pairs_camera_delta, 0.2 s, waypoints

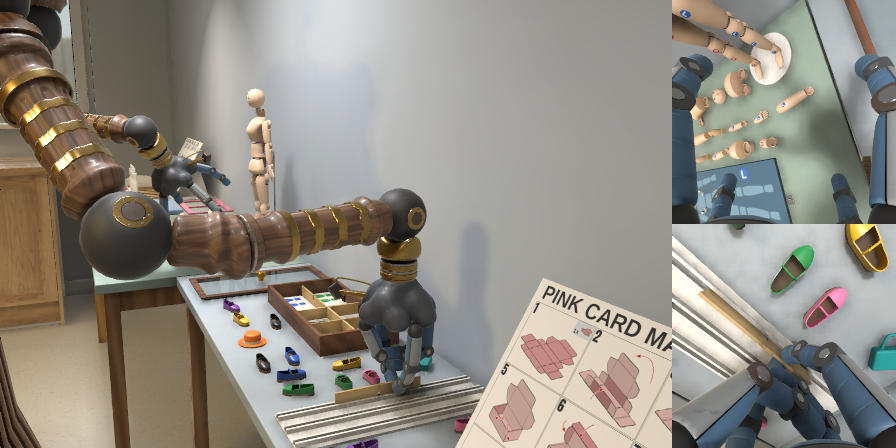R 100 261 1036, 0 98 21, 92 -8 38, 0, tips 0 34 114, 9 0 177, 0 -8 139, -9 0 177. L -386 -46 1762, 38 66 64, 70 24 -67, 195, tips 0 110 179, 110 0 179, 0 -110 179, -110 0 179. Base. Camera 500, 0 -98 -21

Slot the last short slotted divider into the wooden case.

R: position x=+0 y=-5 z=-1 rotation rx=+0.0 ry=+0.0 rz=-0.1 thumb thumb_x=+0 thumb_y=-1 thumb_z=+6 index index_x=-15 index_y=+0 index_z=-9 middle middle_x=+0 middle_y=-7 middle_z=-11 ring ring_x=+15 ring_y=+1 ring_z=-10 | base forward=+0 left=+0 turn_left=+0.0
